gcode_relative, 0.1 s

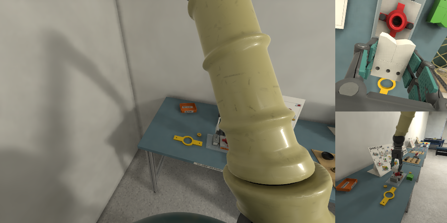R 494 -534 137, 1 0 -100, -76 65 -1, 53. Base. Camera 129 -34 699, 72 -30 -63, -39 -92 0

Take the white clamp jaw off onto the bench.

G91 G1 X-13.9 Y12.9 Z-7.9 A0.0 B0.0 C0.0 S43.7
